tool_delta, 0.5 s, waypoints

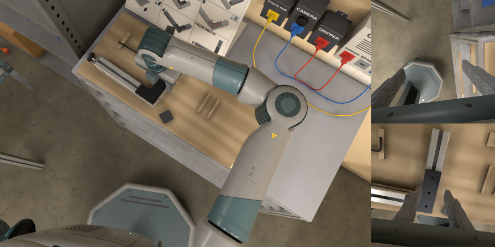R -67 935 360, 0 100 0, 85 0 -53, 50. L -480 827 257, 0 100 0, 56 0 83, 128. Base. Camera 1867, 1 97 24, 100 -1 0

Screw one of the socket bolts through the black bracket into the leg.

R595594498500500435468 L499501500500500500500 B500500500
